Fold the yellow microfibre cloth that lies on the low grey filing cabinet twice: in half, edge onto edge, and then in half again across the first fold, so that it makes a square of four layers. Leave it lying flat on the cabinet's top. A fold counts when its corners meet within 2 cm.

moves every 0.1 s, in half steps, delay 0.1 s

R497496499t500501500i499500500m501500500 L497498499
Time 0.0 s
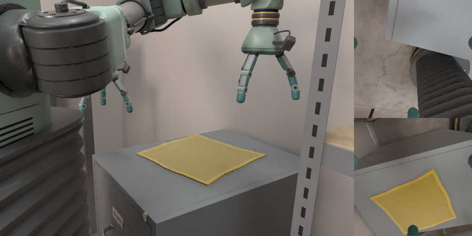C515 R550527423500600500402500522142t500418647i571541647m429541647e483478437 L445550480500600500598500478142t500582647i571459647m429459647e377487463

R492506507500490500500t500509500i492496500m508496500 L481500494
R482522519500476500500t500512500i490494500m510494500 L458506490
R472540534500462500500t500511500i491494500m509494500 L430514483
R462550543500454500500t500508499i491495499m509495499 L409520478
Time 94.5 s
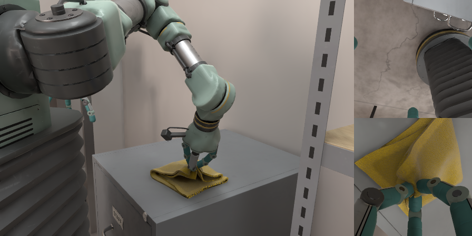C515 R514578434488589543536463586004t500494646i511507646m492508645e482476437 L418556473500600500598500478142t500582647i571459647m429459647e348490465

R509502484498498505500
R509502484498498505500e513516502
R506502487
hold
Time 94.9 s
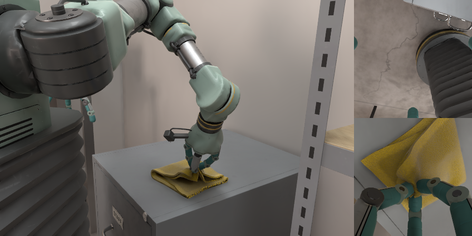C515 R516579432485590542536465587004t500494646i511507646m492508645e484476436 L418556473500600500598500478142t500582647i571459647m429459647e348490465

hold
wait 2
R501506496497500503500
R502514493496498506500
R501524491495498508500
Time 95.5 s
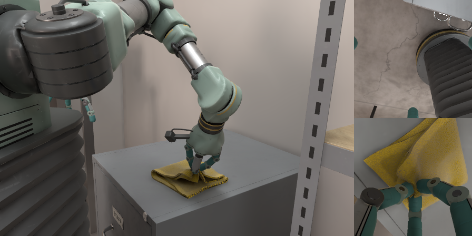C515 R516579431485590542536466587004t500494646i511507646m492508645e485477437 L418556473500600500598500478142t500582647i571459647m429459647e348490465

R500528489495498508500
R500528489495498508500
R501524491495498508500e508536505
R502518493
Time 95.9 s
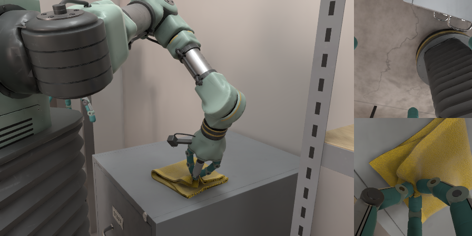C515 R516584430481590539537470588004t500494646i511507646m492508645e487481437 L418556473500600500598500478142t500582647i571459647m429459647e348490465

hold
hold
hold
hold
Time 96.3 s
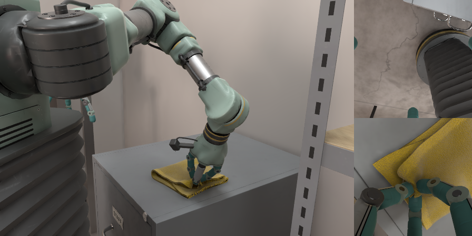C515 R516586430478590537537473589004t500494646i511507646m492508645e488484438 L418556473500600500598500478142t500582647i571459647m429459647e348490465

R498494501487498505500
R499490504476496509500
R501486508464494511500
R502484510460492512500
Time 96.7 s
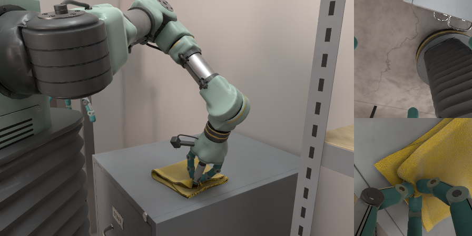C515 R516586429476591532536477590004t500494646i511506646m492508645e487484438 L418556473500600500598500478142t500582647i571459647m429459647e348490465

R501486508457492511500
R502486506460492512500
R501490504471494508500
R501492502482498504500
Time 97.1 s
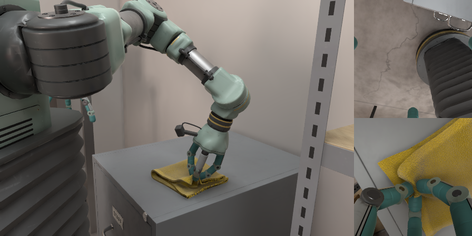C515 R516584431468594509533502594004t500494646i511506646m493508645e481485439 L418556473500600500598500478142t500582647i571459647m429459647e348490465

hold
hold
hold
hold
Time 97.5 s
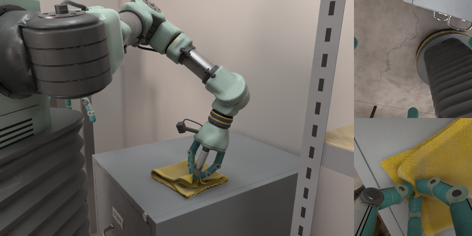C515 R516583431468595504533508594004t500494646i511506646m493508645e480486440 L418556473500600500598500478142t500582647i571459647m429459647e348490465

R499492498t500530477i463479465m533478467
R497488499t500519486i473485478m523483480
R498484501t500494497i496498494m500497496
R498484501t500477500i514509500m482507501
R498484501t500474501i518512501m478510502
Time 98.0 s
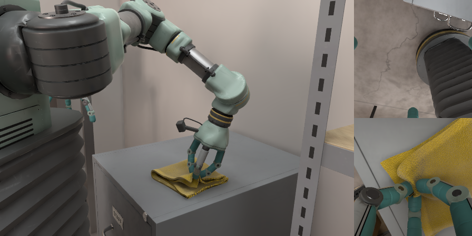C515 R516583431468595504532507594005t500491646i512505646m492507645e479485440 L418556473500600500598500478142t500582647i571459647m429459647e348490465

R498486501t500477502i520514503m477512503
R498488501t500491501i510506501m489506501
R498490501t500499500i503501500m497502500
R497490499t500502500i499499500m502499500
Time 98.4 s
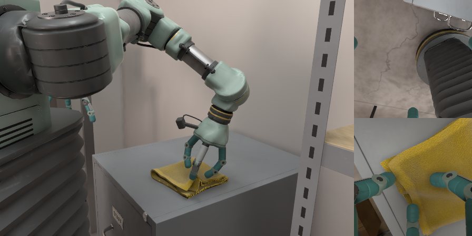C515 R516581431468595504532507594053t500465647i529517647m470517646e479484439 L418556473500600500598500478142t500582647i571459647m429459647e348490465

R497488499501500497500
R497486499503500497500t500501500
R496484501504500494500e491486499
R496482501504500494500
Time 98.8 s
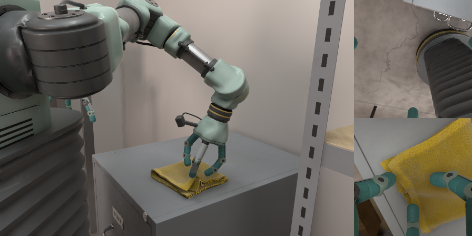C515 R516579431468595504533507594050t500467647i529516647m472516646e478483439 L418556473500600500598500478142t500582647i571459647m429459647e348490465

R496482501504500494500
R497486499
hold
hold
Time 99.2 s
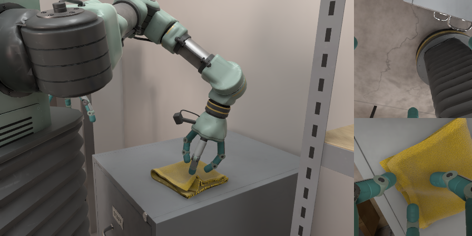C515 R515577432471595506533504594049t500467647i529516647m472516646e476480439 L418556473500600500598500478142t500582647i571459647m429459647e348490465

hold
R499494492508488497500
R501490485515474495500
R503488478521462493500
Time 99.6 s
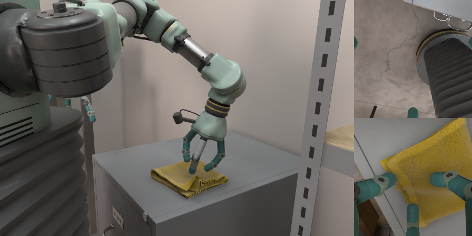C515 R515577432472596507530502595049t500467647i529516647m472516646e476480439 L418556473500600500598500478142t500582647i571459647m429459647e348490465

R503488473524456491500
R505490473524454491500
R504492471524454491500
R506492470524454489500
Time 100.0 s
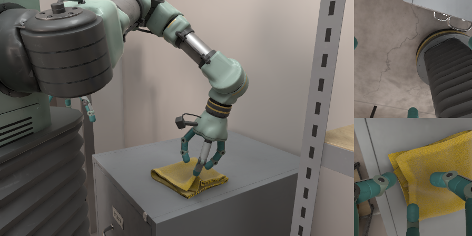C515 R516575428473596513508489599049t500467647i529516647m472516646e479475437 L418556473500600500598500478142t500582647i571459647m429459647e348490465

R506494468524454489500e540472481
R506494468523454487500e541472479
R505496466523456487500
R505498466522456486500
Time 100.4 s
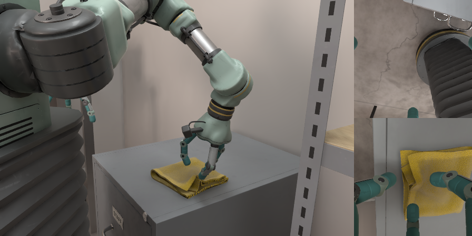C515 R517575424475595519484477596049t500467647i529516647m472516646e485471434 L418556473500600500598500478142t500582647i571459647m429459647e348490465

R507500466524456485500
R506500464524454485500
R506502464522454486500
R507504461522454484500
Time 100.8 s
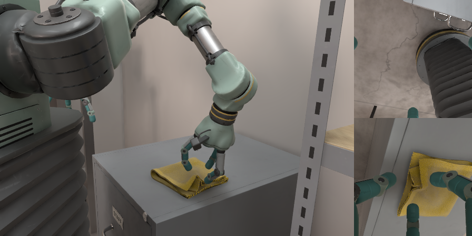C515 R518575419477594525460467586049t500467647i529516647m472516646e493467431 L418556473500600500598500478142t500582647i571459647m429459647e348490465

R507504461520458484500
R504502471516468486500
hold
hold
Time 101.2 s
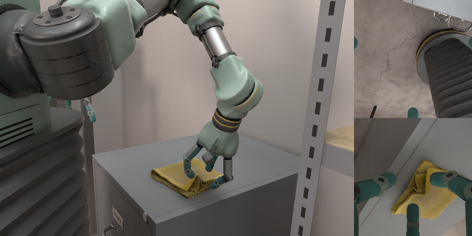C515 R520576414478593530441463572049t500467647i529516647m472516646e501466427 L418556473500600500598500478142t500582647i571459647m429459647e348490465

hold
hold
hold
Ri510506500m489506500
Ri521512502m479512502
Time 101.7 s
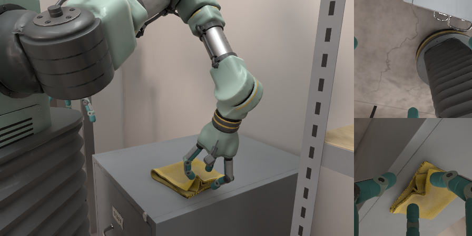C515 R520576414479593530439463570049t500467647i529516647m472516646e502466427 L418556473500600500598500478142t500582647i571459647m429459647e348490465

Ri521512501m479512501
Ri521512499m479512499
Ri517510498m483510498
Ri514508498m486508498
